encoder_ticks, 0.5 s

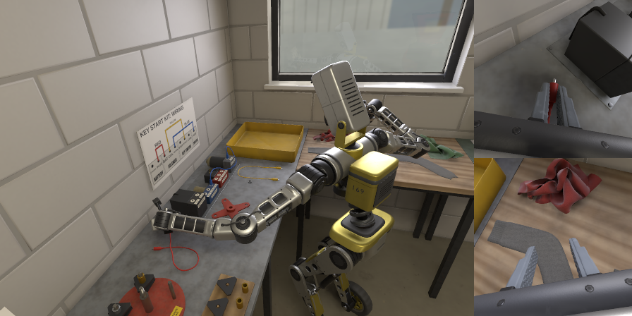R joints -45 58 79 132 -109 95 -151, 298 -500 172, 55 -23 -80, -40 -92 0, 50. L joints 12 74 5 52 -72 70 -65, 441 645 60, 67 -26 -70, -37 -93 0, 12. Torso joints 369. Base. Camera -449 895 839, 71 -51 -49, -61 -79 -8
1540,2709,2944,3551,810,3130,330,50,2181,2890,2100,2638,1231,2850,1303,12,369,0,0,2048

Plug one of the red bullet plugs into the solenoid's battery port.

1540,2708,2945,3551,810,3130,328,50,2117,2908,2145,2684,1243,2834,1304,0,369,0,0,2048
